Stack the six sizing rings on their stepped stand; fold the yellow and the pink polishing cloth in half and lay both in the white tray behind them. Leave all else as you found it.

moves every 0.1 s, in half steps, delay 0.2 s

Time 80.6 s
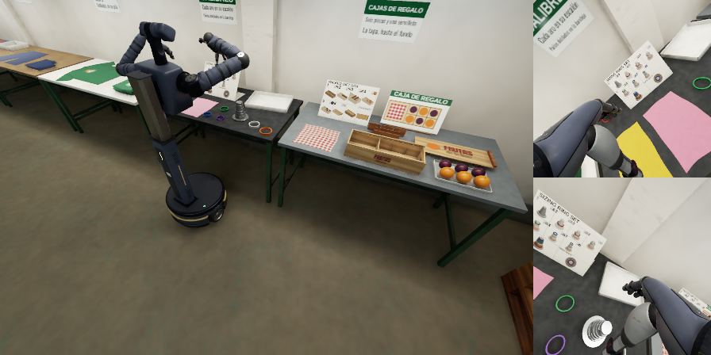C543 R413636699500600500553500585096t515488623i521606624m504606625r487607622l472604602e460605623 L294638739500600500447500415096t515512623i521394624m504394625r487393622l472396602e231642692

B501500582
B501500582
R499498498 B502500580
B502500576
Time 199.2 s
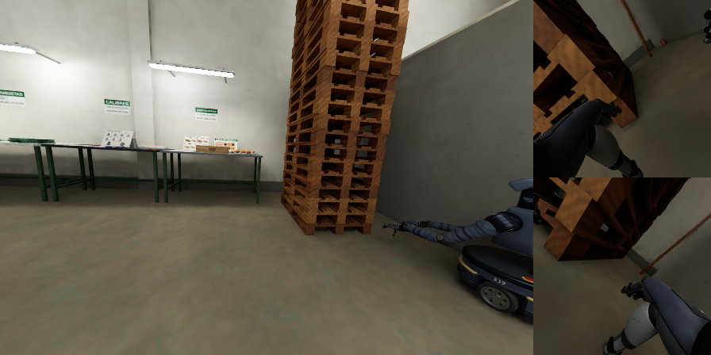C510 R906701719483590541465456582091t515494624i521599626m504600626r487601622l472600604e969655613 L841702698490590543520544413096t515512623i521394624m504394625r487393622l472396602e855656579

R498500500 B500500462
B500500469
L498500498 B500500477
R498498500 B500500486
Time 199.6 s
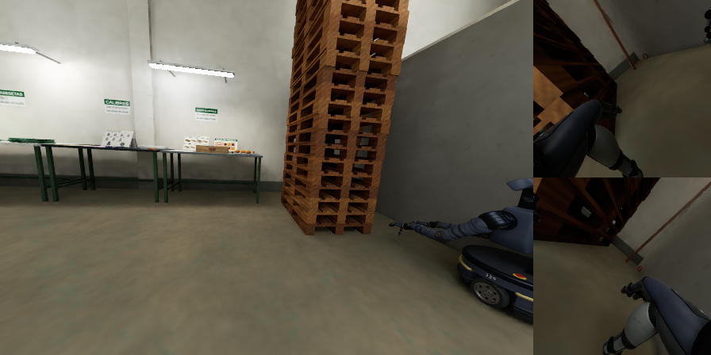C510 R929701721487590543474456586091t515494624i521599626m504600626r487601622l472600604e977655609 L862702707495590544510544411096t515512623i521394624m504394625r487393622l472396602e861656586

R496498500 L496500498 B500500494
hold
hold
hold
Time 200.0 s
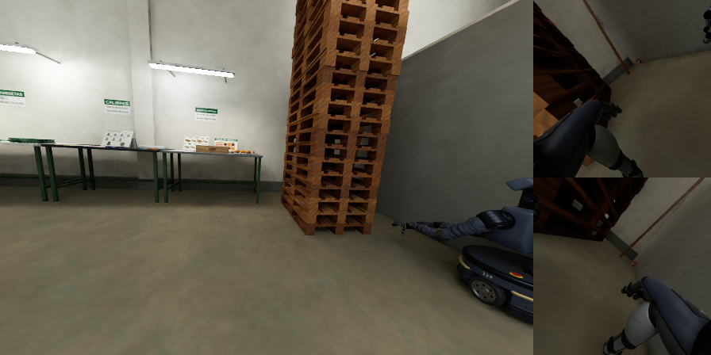C510 R938701721489590543479456587091t515494624i521599626m504600626r488601622l472600604e981654607 L870702710497590544506544411096t515512623i521394624m504394625r487393622l472396602e863656589

B501500500
B503500500
B507500500
B512500500
B517500500
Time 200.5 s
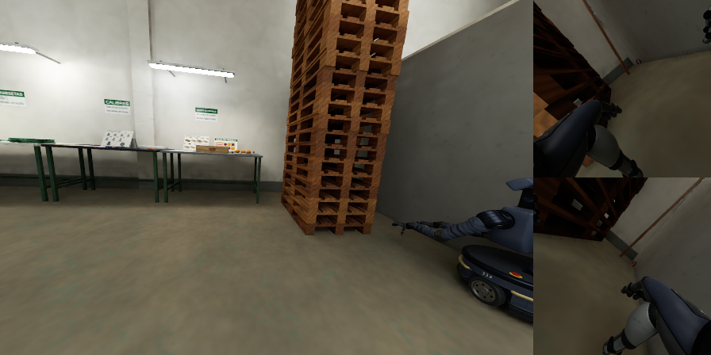C510 R938701721490590543479456587091t515494624i521599626m504600626r488601622l472600604e981654608 L870702711497590544506544411096t515512623i521394624m504394625r487393622l472396602e863656589

B521500500
B525500500
B529500500
B533500500
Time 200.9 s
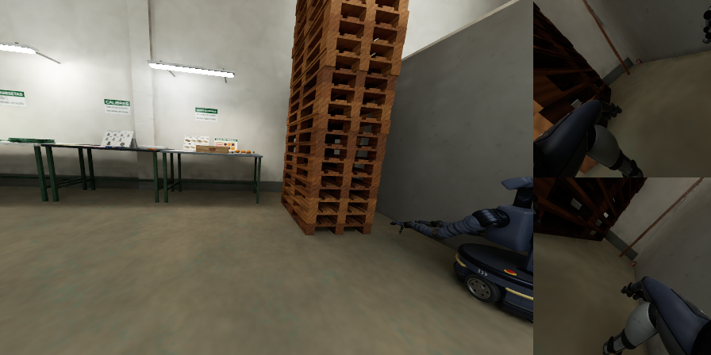C510 R937701728490590543479456587091t515494624i521599626m504600626r488601622l472600604e980654614 L870702717497590544505544411096t515512623i521394624m504394625r487393622l472396602e862656596

B537500501
B541500500
B545500500
B548500500
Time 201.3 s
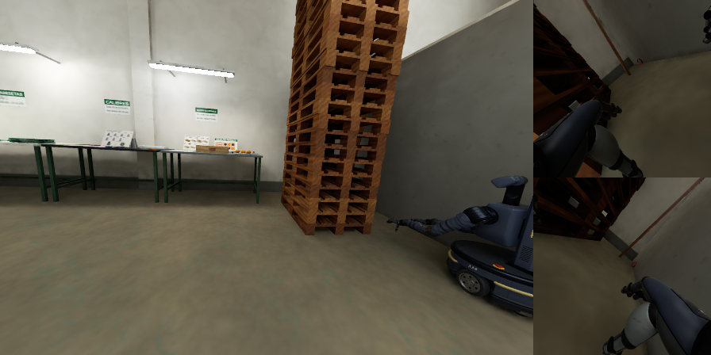C510 R935701744490590543479456587091t515494624i521599626m504600626r488601622l472600604e977654632 L867702733497590544506544411096t515512623i521394624m504394625r487393622l472396602e860656614

B552500500
B555500500
B558500500
B560500500
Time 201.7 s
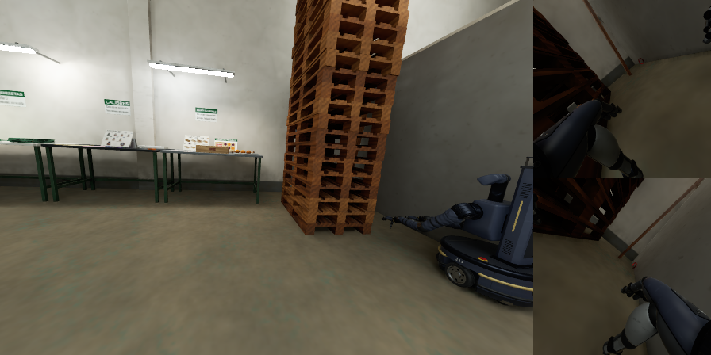C510 R933701761490590543479456587091t515494624i521599626m504600626r488601622l472600604e975654648 L865702751497590544506544411096t515512623i521394624m504394625r487393622l472396602e858656630

B563500500
B566500500
B568500500
B570500500
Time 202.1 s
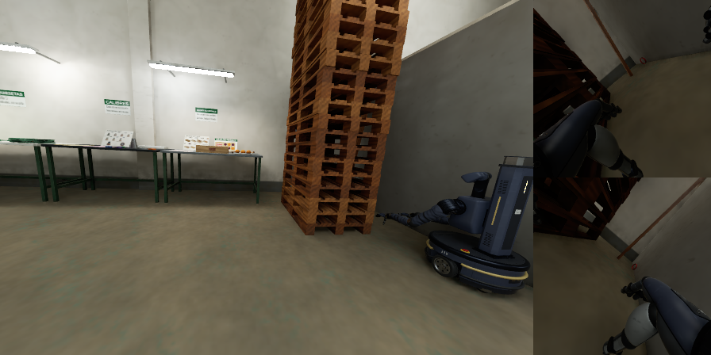C510 R929701787490590543479456587091t515494624i521599626m504600626r488601622l472600604e972654673 L862702777497590544505544411096t515512623i521394624m504394625r487393622l472396602e854656655

B572500500
B573500499
B574500499
B575500500
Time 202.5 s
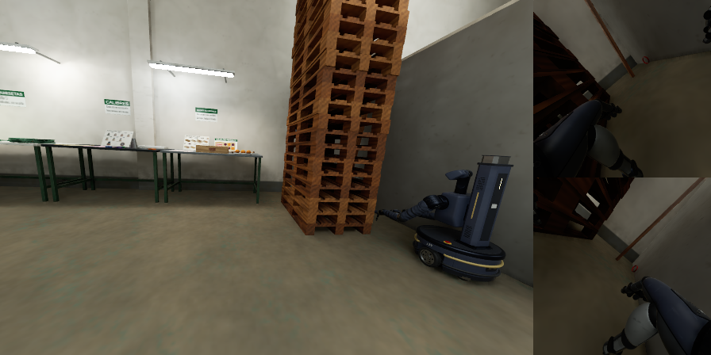C510 R925701816490590543479456587091t515494624i521599626m504600626r488601622l472600604e968654703 L858702806497590544506544411096t515512623i521394624m504394625r487393622l472396602e850656685

B577500500
B577500500
B577500500
B577500500
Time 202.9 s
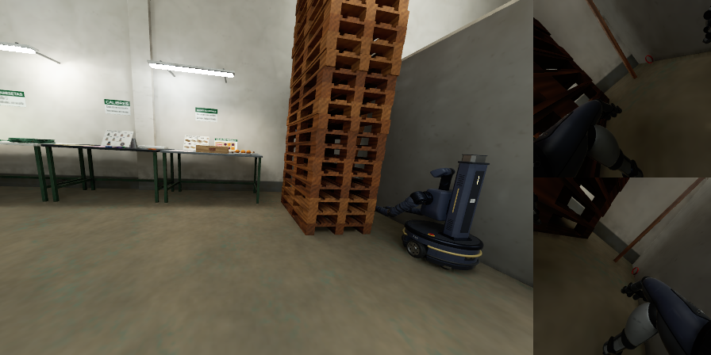C510 R921701848490590543479456587091t515494624i521599626m504600626r488601622l472600604e964654735 L853702838497590544505544411096t515512623i521394624m504394625r487393622l472396602e846656717

B578500500
B577500500
B576500500
B575500499
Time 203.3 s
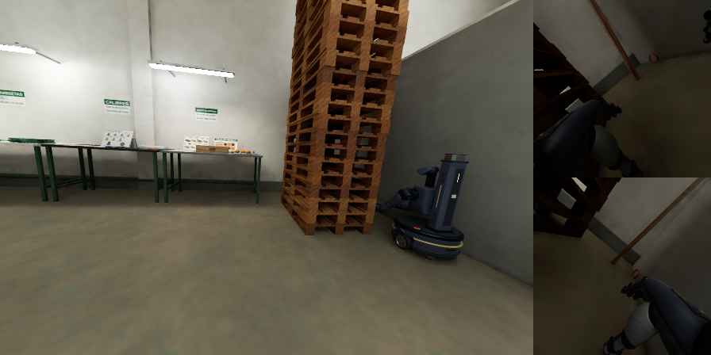C510 R917701881490590543479456587091t515494624i521599626m504600626r488601622l472600604e959654767 L849702871497590544505544411096t515512623i521394624m504394625r487393622l472396602e842656749

B574500499
B572500500
B571500500
B569500500
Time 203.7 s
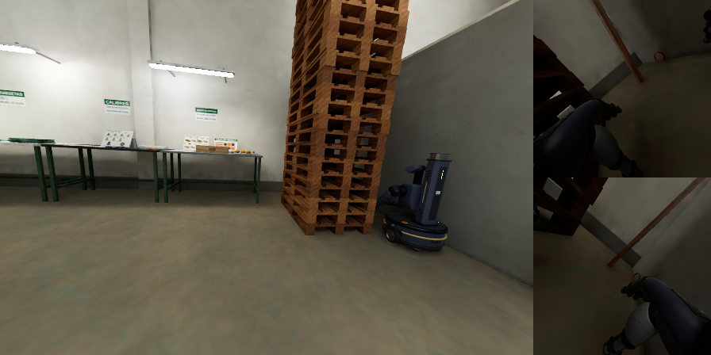C510 R913701913490590543479456587091t515494624i521599626m504600626r488601622l472600604e955654799 L845702903497590544505544411096t515512623i521394624m504394625r487393622l472396602e837656781

B567500500
B564500500
B562500500
B559500500
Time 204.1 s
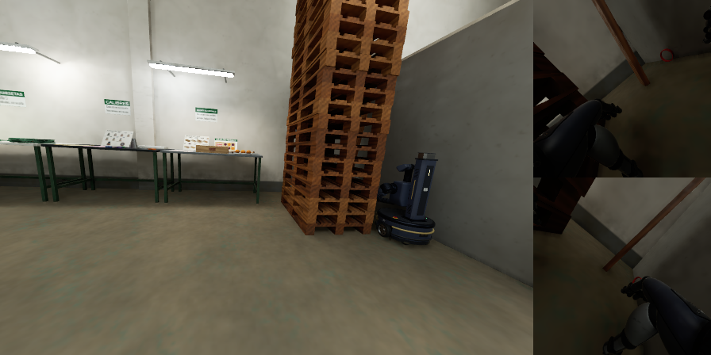C510 R909701942490590543479456587091t515494624i521599626m504600626r488601622l472600604e951654828 L841702932497590544505544411096t515512623i521394624m504394625r487393622l472396602e834656811

B557500500
B554500500
B550500500
B546500500
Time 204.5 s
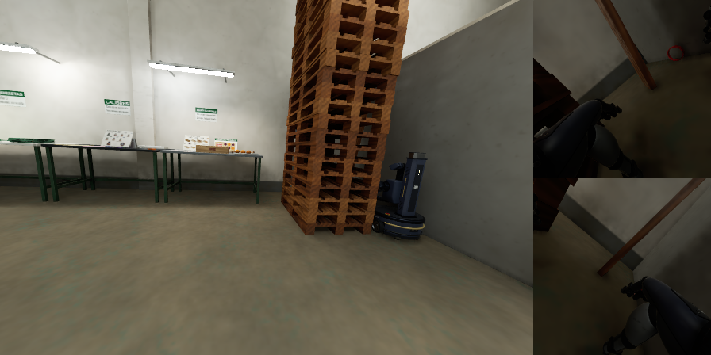C510 R905701968490590543479456587091t515494624i521599626m504600626r488601622l472600604e948654854 L838702957497590544505544411096t515512623i521394624m504394625r487393622l472396602e830656836

B543500500
B539500500
B535500499
B531500499
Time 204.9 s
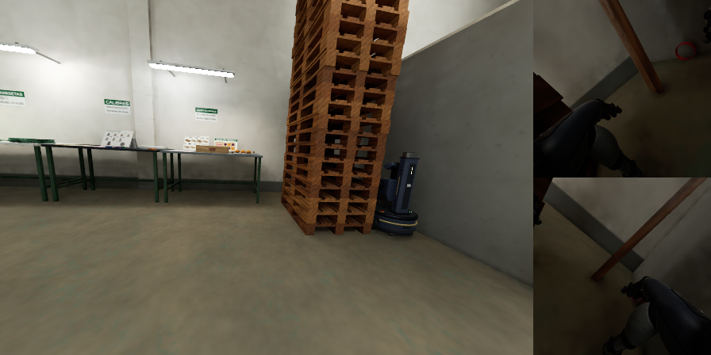C510 R903701988490590543479456587091t515494624i521599626m504600626r488601622l472600604e945654874 L835702978497590544505544411096t515512623i521394624m504394625r487393622l472396602e828656856

B528500500
B523500500
B519500500
B514500500
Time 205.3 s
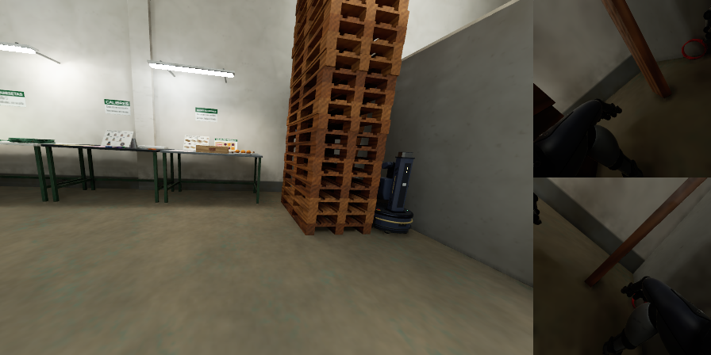C510 R901701999490590543479456587091t515494624i521599626m504600626r488601622l472600604e944654887 L834702991497590544505544411096t515512623i521394624m504394625r487393622l472396602e826656870

B510500500
B506500500
hold
hold
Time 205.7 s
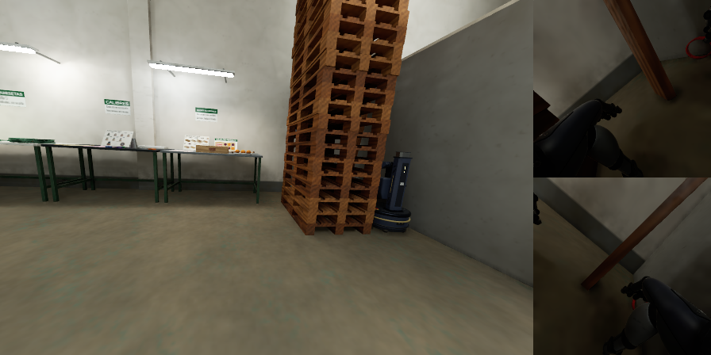C510 R900701999490590543479456587091t515494624i521599626m504600626r488601622l472600604e943654894 L833702998497590544505544411096t515512623i521394624m504394625r487393622l472396602e825656876

hold
R510510496502502492500t500507500i500499499m500494500r500495500l501497502
R520520495505502484500t500512500i500493499m500489500r500489500l501493503
R528528491505504478500t500512500i500494499m500489500l501491504
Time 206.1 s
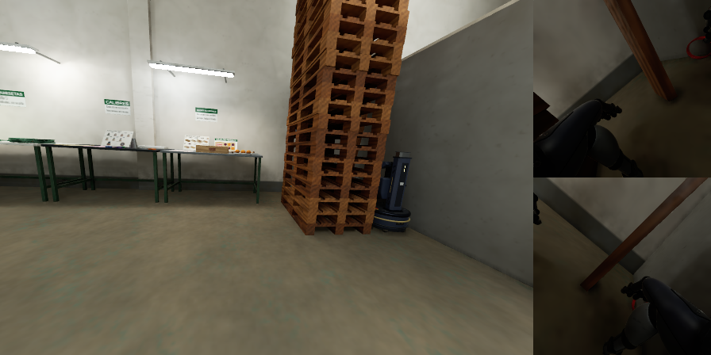C510 R900701999490590543479456587091t515494624i521599626m504600626r488601622l472600604e943654895 L833702998497590544505544411096t515512623i521394624m504394625r487393622l472396602e825656877

R535532487507504474500t500511500m500488500r500489500l500488503
R539534486507504470500t500512500i500494499m500488500r500489500l499487501
R539532486507504470500t500512500i500490500m500488500r500489500l500488500
R539528486507506470500t500510500i500489500m500489500r500488500l500490500
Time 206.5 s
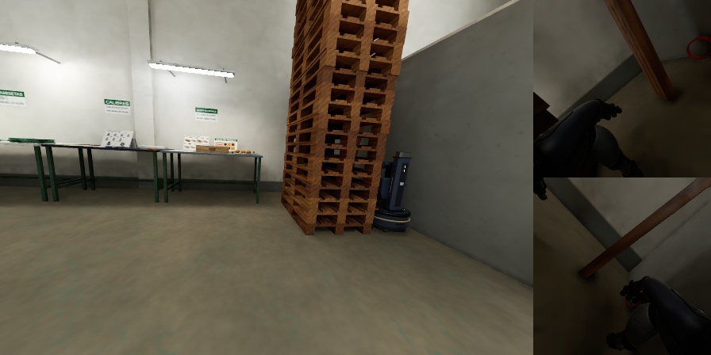C510 R907706999504588547475456586068t515507624i521592626m504588626r488589622l473590609e942658891 L833702998497590544505544411096t515512623i521394624m504394625r487393622l472396602e825656877

R539528484509506470500t500503500i500489500m500494500r500495500l500495500
R539524482509506470500t500502500i500489500m500496500r500494500
R539524480507504470500t500503500i500495500
R537518482507504470500t500500499i500499500
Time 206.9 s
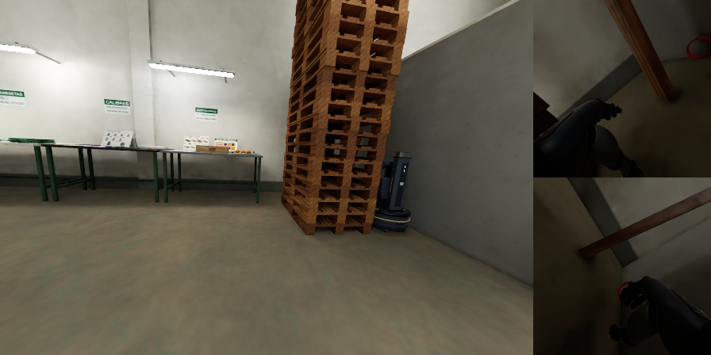C510 R917713999527581552467457584043t515518625i521578626m504574626r488576622l473575609e940662885 L833702998497590544505544411096t515512623i521394624m504394625r487393622l472396602e825656877

R537518480507506470500t500506499i500498499m500498499
R535516479507506470500t500501500i500498500m500499500
R535514477507504470500
R535510477509504472500m500501500
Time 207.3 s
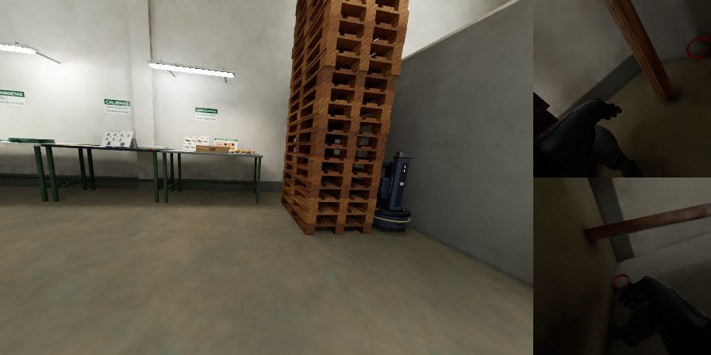C510 R924716999543572554462460583038t515520624i521575626m504573625r488573622l473575609e941664883 L833702998497590544505544411096t515512623i521394624m504394625r487393622l472396602e825656877

R533510475507506472500
R527508479507504476500
R519502485505502480500
R512502491502502488500
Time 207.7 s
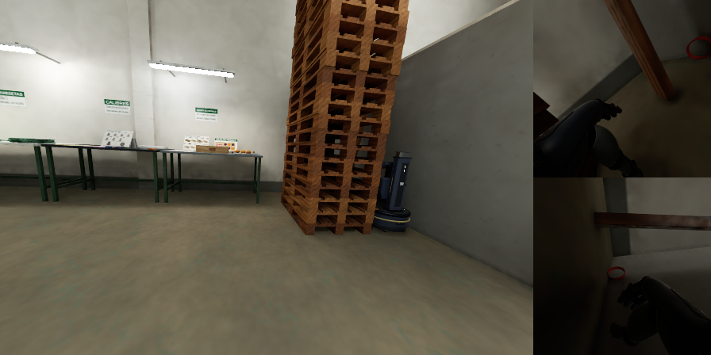C510 R932718995559558556457464583037t515521624i521573626m504572625r488573622l473575609e944667879 L833702998497590544505544411096t515512623i521394624m504394625r487393622l472396602e825656877

hold
hold
hold
hold
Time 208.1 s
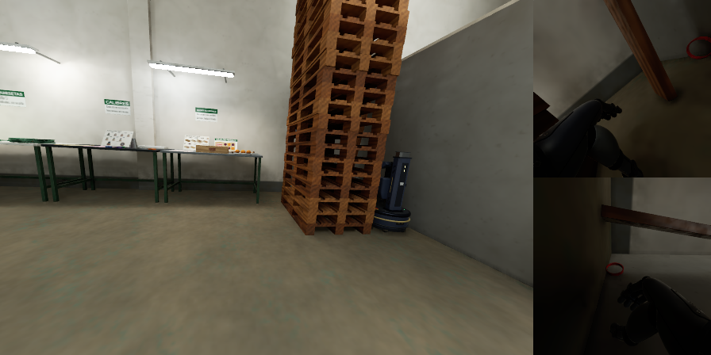C510 R935719993565551557455466582037t515521624i521573626m504573625r488573622l473575609e945668878 L833702998497590544505544411096t515512623i521394624m504394625r487393622l472396602e825656877

hold
B503500500
B509500500
B519500501
B529500502
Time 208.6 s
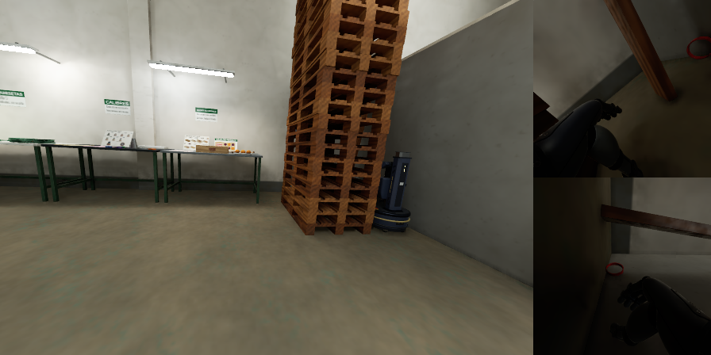C510 R935719993565551557455466582037t515521624i521573626m504573625r488573622l473575609e945668879 L833702999497590544505544411096t515512623i521394624m504394625r487393622l472396602e825656877

B539500502
R500500500 B548500503
B555500503
B560500504
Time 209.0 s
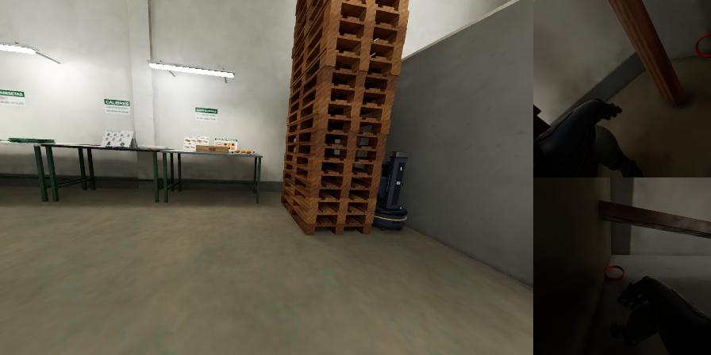C510 R933719999564551557454466582037t515521624i521573626m504573625r488573622l473575609e943668890 L830702999497590544506545411096t515512623i521394624m504394625r487393622l472396602e823656888

B565500504
B569500504
B570500504
B569501505
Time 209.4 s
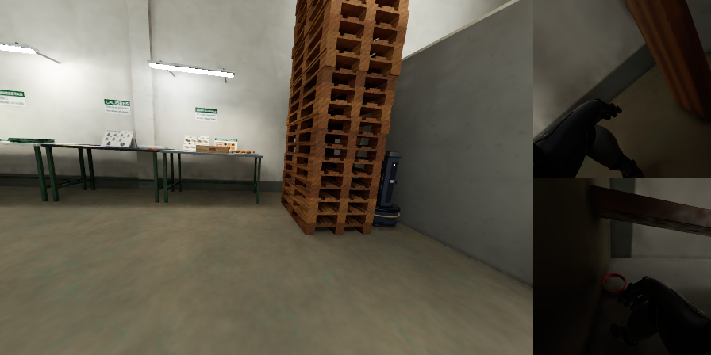C510 R927719999564551558454466582037t515521624i521573626m504573625r488573622l473575609e939668915 L824702999497590544506544411096t515512623i521394624m504394625r487393622l472396602e819656913

B568501505
B565500502
B560500501
B553500503
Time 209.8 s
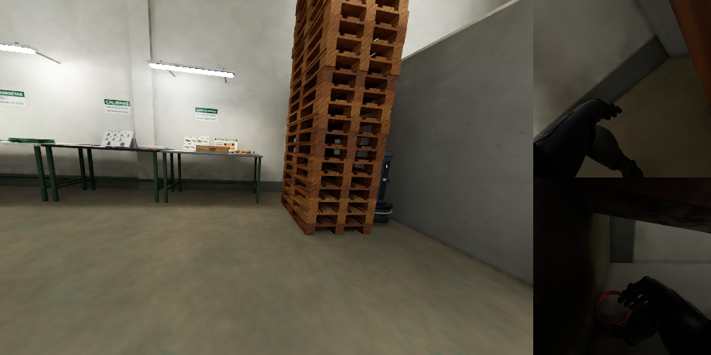C510 R920719999563551559452466581037t515521624i521573626m504573625r488573622l473575609e934668946 L817702999496590544508544411096t515512623i521394624m504394625r487393622l472396602e813656941

B546500503
B538500502
B528500502
B518500501
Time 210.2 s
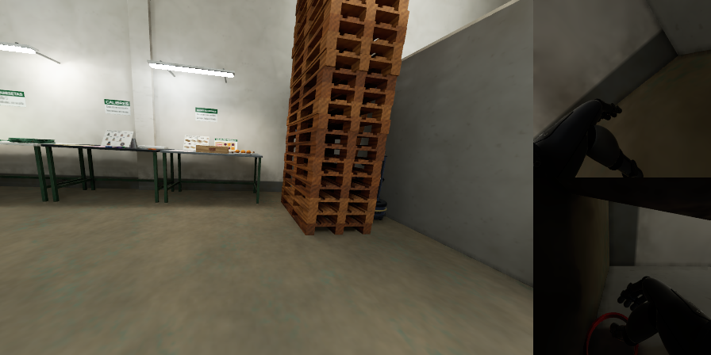C510 R916719999563551559452466581037t515521624i521573626m504573625r488573622l473575609e930668969 L813702999496590544508544411096t515512623i521394624m504394625r487393622l472396602e810656963

B508500500
hold
hold
hold
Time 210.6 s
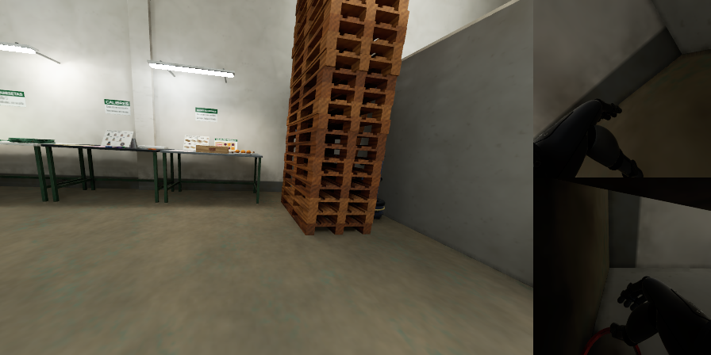C510 R914719999563551559452466581037t515521624i521573626m504573625r488573622l473575609e928668977 L811702999496590544508544411096t515512623i521394624m504394625r487393622l472396602e808656972

R508500498
R516500497500502500500
R522500495
R524500495500504500500
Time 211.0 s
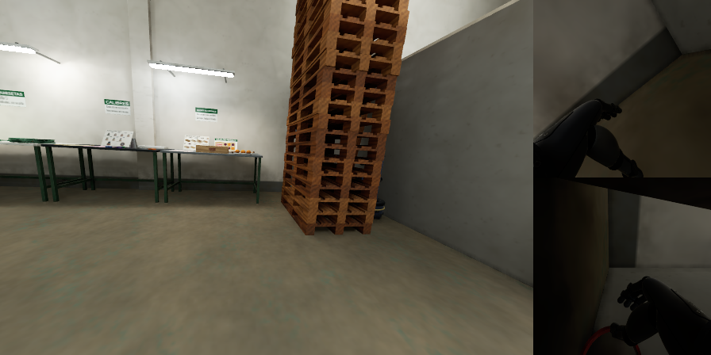C510 R915719999563551559452466581037t515521624i521573626m504573625r488573622l473575609e928668977 L811702999496590544508544411096t515512623i521394624m504394625r487393622l472396602e808656972

R526500497
R524500501
R520500505
R518500507
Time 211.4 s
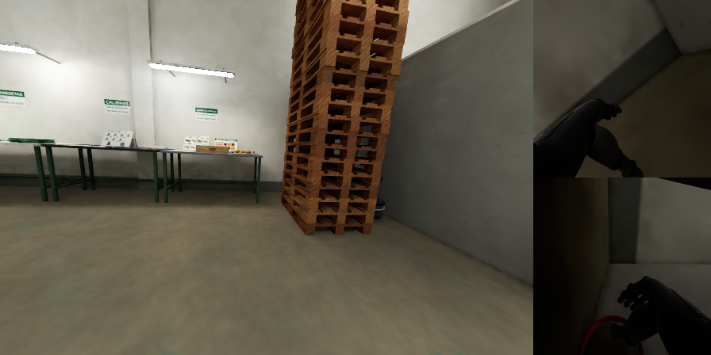C510 R920719999564551558454466582037t515521624i521573626m504573625r488573622l473575609e931669975 L811702999496590544508544411096t515512623i521394624m504394625r487393622l472396602e808656972

R518498509
R518498509
R514500509
R508502504
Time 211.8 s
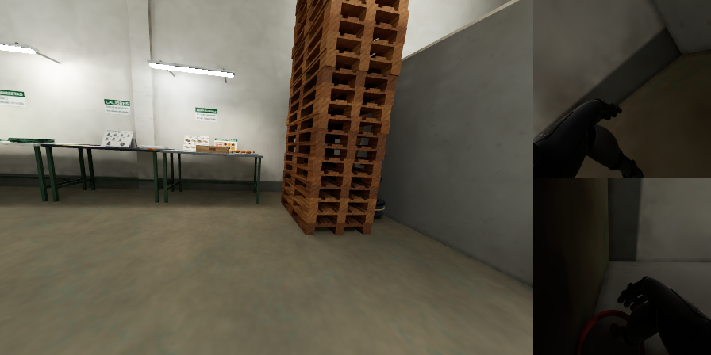C510 R924719999564551558454466582037t515521624i521573626m504573625r488573622l473575609e934668976 L811702999496590544508544411096t515512623i521394624m504394625r487393622l472396602e808656972

R504500502
hold
hold
hold
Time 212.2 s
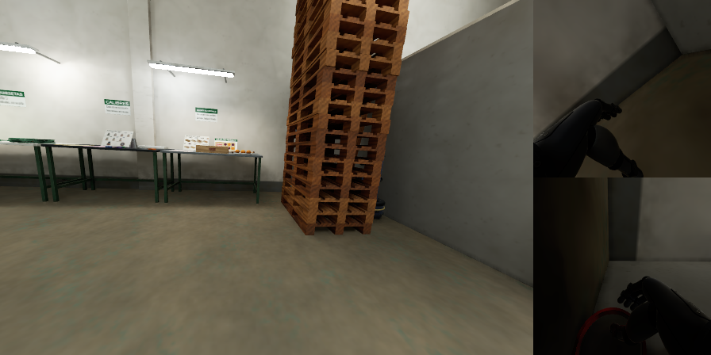C510 R926719999564551558454466582037t515521624i521573626m504573625r488573622l473575609e934668977 L811702999496590544508544411096t515512623i521394624m504394625r487393622l472396602e808656972

R498500500
R496500498t500504500i500495500m500496500r500495500l500496500
Rt500505500i500494500m500495500r500494500l500495500
Rt500505500i500494500r500494500l500495500
Rt500505500i500493500m500495500r500494499l500495500
Rt500504500i500494500m500495500r500494500l500495500
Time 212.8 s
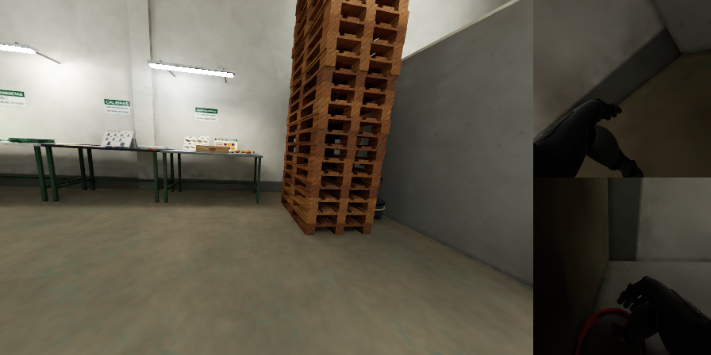C510 R925719999564551558454466582031t515524624i521569626m504570625r488569622l473572609e934668977 L811702999496590544508544411096t515512623i521394624m504394625r487393622l472396602e808656972

Rt500504500i500493500m500495500r500494500l500495500
Rt500504500i500493500m500495500r500495500l500495500
Rt500504500i500493500m500495500r500494500l500495500
Rt500505500i500493499m500495500r500494500l500495500
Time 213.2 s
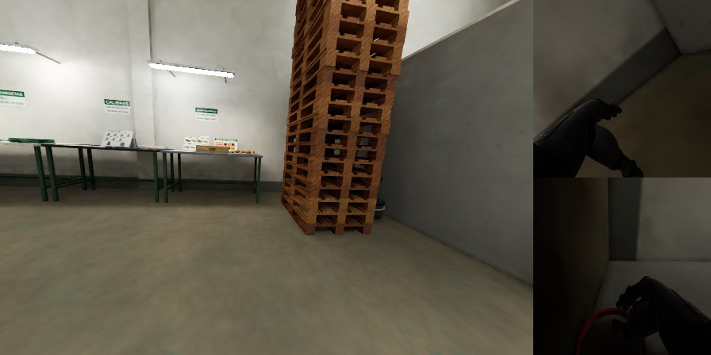C510 R925719999564551558454466582018t515529624i521561626m504563625r488561622l472566609e934668977 L811702999496590544508544411096t515512623i521394624m504394625r487393622l472396602e808656972

Rt500505500i500493499m500495500r500495500l500495500
Rt500505500m500495500r500494500l500495500
Rt500505500m500495500l500495500
Rt500501500i500500499m500495500l500495500
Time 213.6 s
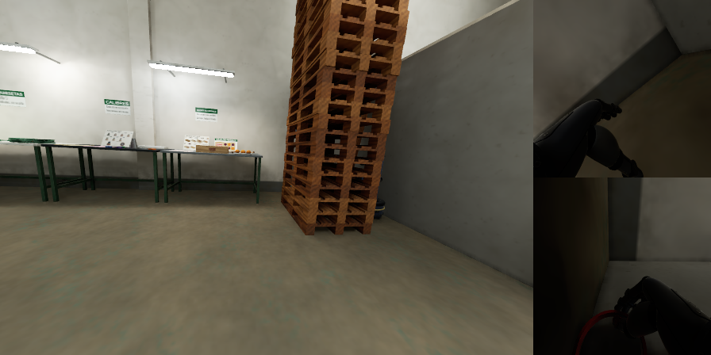C510 R925719999564551558454466582007t515534625i521553625m504558625r488555622l472560609e934668977 L811702999496590544508544411096t515512623i521394624m504394625r487393622l472396602e808656972

Rt500502499i500498499m501500500r500496499l500493500
Rt501511496i499493498m500499499
Rt502521492i499488496m500497497
Rt503526489i499485494m500494497
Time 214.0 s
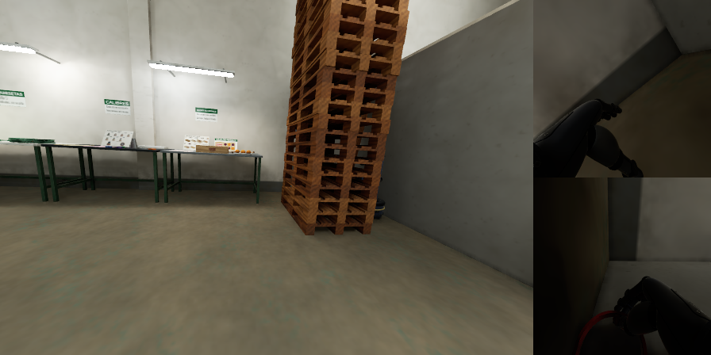C510 R925719999564551558454466582003t515535625i521553625m504553626r487550622l472554609e934668977 L811702999496590544508544411096t515512623i521394624m504394625r487393622l472396602e808656972

Ri499485493r501496498
Ri498484493l500499500
hold
hold
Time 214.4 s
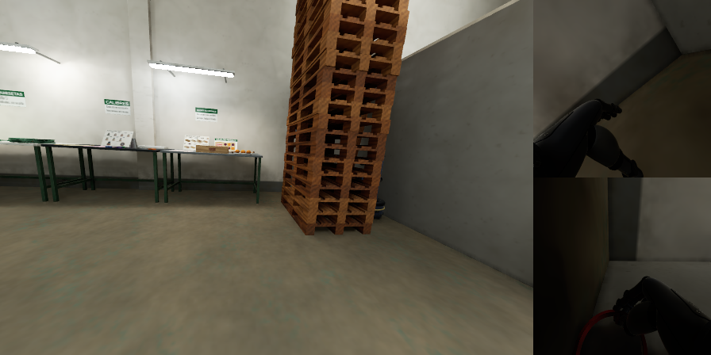C510 R925719999564551558454466582000t516539624i524551626m504553624r487549621l472550609e934668977 L811702999496590544508544411096t515512623i521394624m504394625r487393622l472396602e808656972

R496494502
R492488506i492485493
R488484507
R488482509
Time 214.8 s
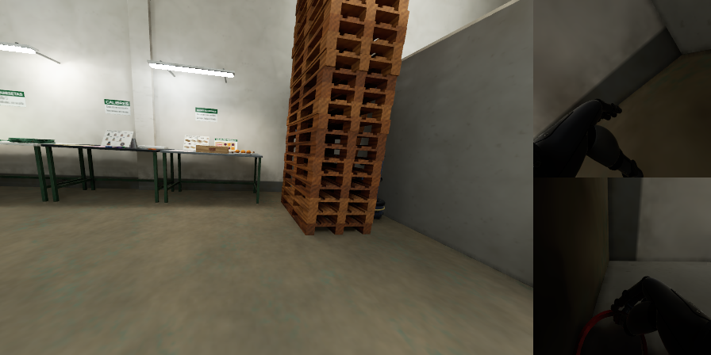C510 R925719999564551558454466582000t516539624i528550625m504553624r488548621l472549609e934668977 L811702999496590544508544411096t515512623i521394624m504394625r487393622l472396602e808656972

R484480511
R481476517t506523490r500500501
R479474519
R479474519
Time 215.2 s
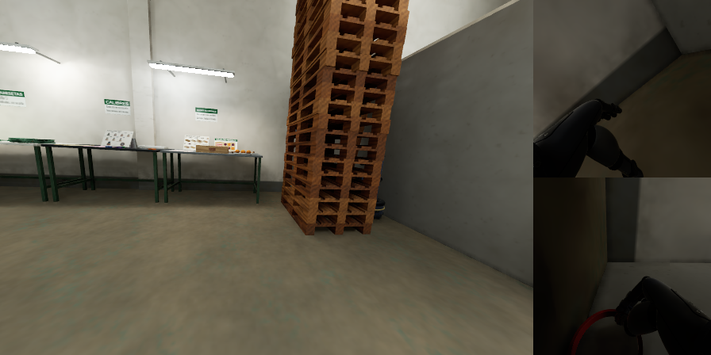C510 R922715999564551558454466582000t513539624i516553626m504552624r488546620l472549609e932667978 L811702999496590544508544411096t515512623i521394624m504394625r487393622l472396602e808656972

R477474521r500498499
R479474521
R483480515
R488486509
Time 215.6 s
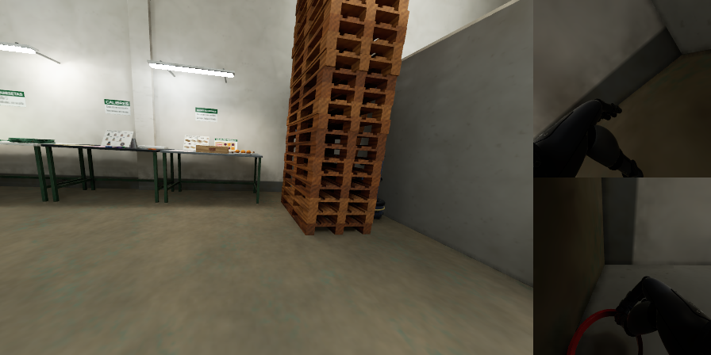C510 R918709999564551558454466582000t513539624i516553626m504552624r488546621l472549609e928665981 L811702999496590544508544411096t515512623i521394624m504394625r487393622l472396602e808656972

R494494506
R498496504
Ri503481491
hold
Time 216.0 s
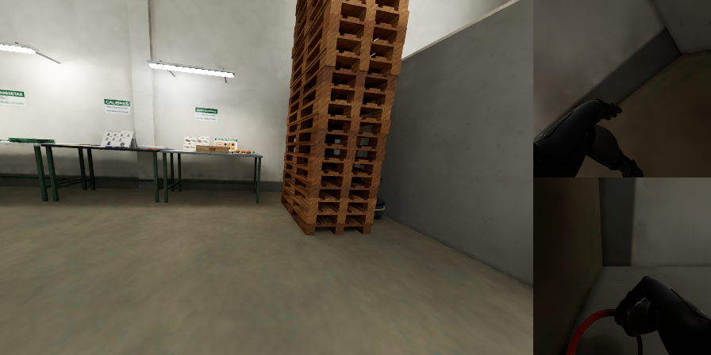C510 R915706999564551557454466582000t513539624i517553626m504552624r488546621l472549609e926663984 L811702999496590544508544411096t515512623i521394624m504394625r487393622l472396602e808656972

hold
hold
B497500500
B492500500
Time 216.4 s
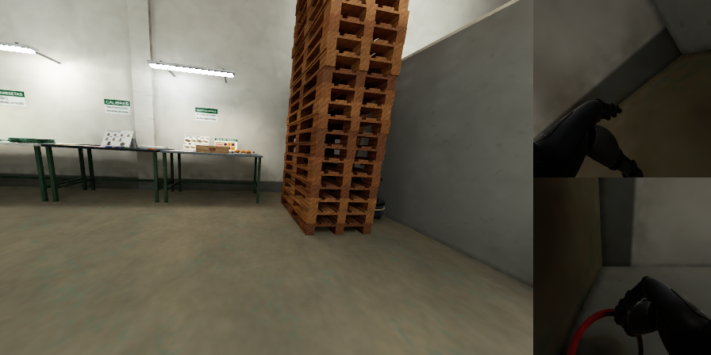C510 R915706999564551558454466582000t514539624i519553626m504552624r488546621l472549609e926663984 L811702999496590544508544411096t515512623i521394624m504394625r487393622l472396602e808656972

B485500500
B479500500
B472500500
B466500499
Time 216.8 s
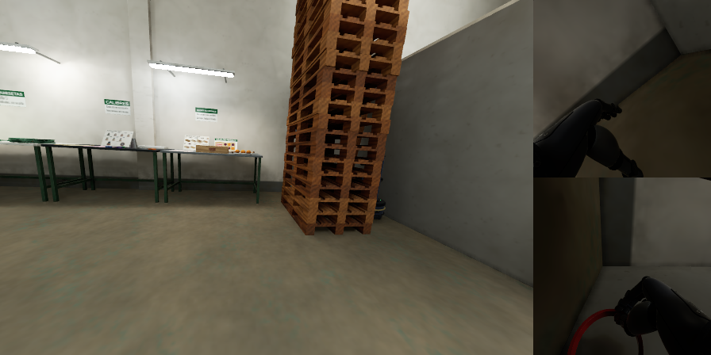C510 R915706999564551558454466582000t514539624i520553626m504552624r488546621l472549609e927663981 L812702999496590544508544411096t515512623i521394624m504394625r487393622l472396602e808656968

B461500499
B456500499
B451500499
B446500499
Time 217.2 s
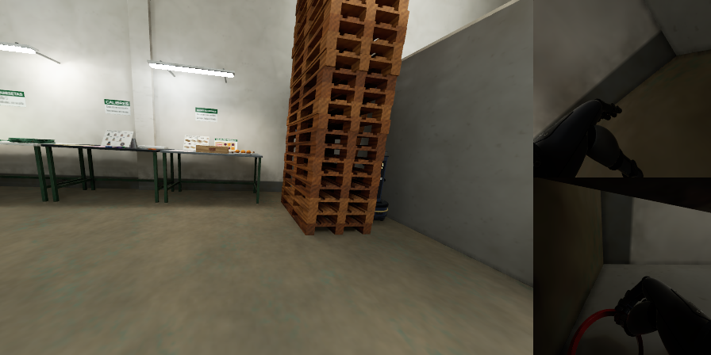C510 R918706999564551557454466582000t514539624i520553626m504552624r488546621l472549609e930663962 L815702999496590544508544411096t515512623i521394624m504394625r487393622l472396602e812656950

B441500499
Rt505522491 B437500499
B435500499
B432500499
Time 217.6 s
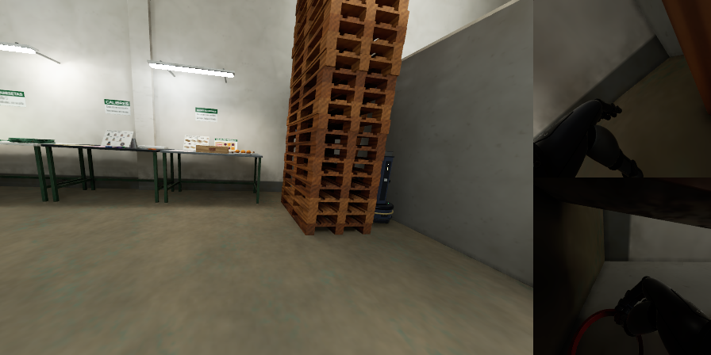C510 R922706999564551557454466582000t514539624i520553626m504552624r488546621l472549609e933663945 L818702999496590544508544411096t515512623i521394624m504394625r487393622l472396602e815656933

B429500498
B427500498
B426500498
B425500499
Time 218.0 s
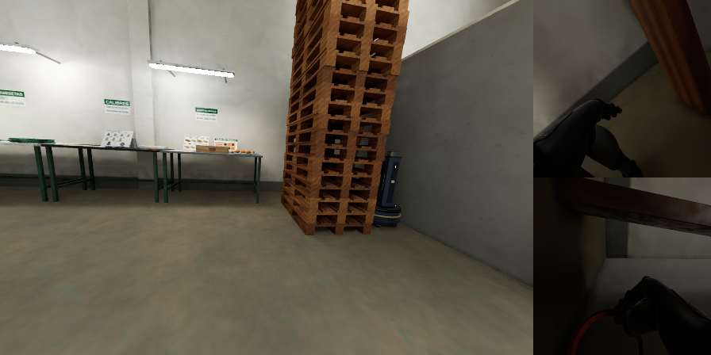C510 R927706999564551557454466582000t515539624i520553626m504552624r488546621l472549609e938663916 L824702999496590544508544411096t515512623i521394624m504394625r487393622l472396602e820656904

B425500499
B425500499
B426500498
B427500498
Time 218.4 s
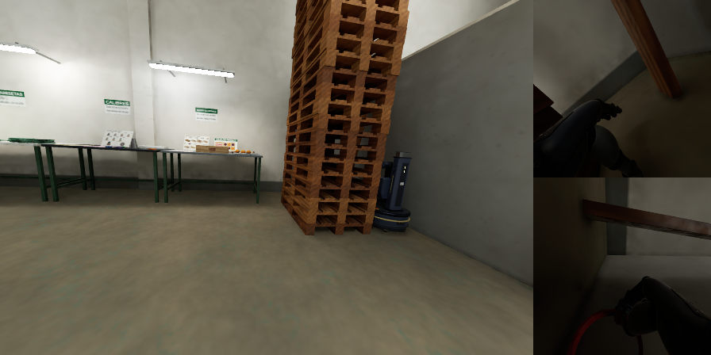C510 R933706999564551557454466582000t515539624i520553626m504552624r488546621l472549609e943663884 L829702995496590544508544411096t515512623i521394624m504394625r487393622l472396602e825656873

B429500499
B432500499
B435500499
B438500499
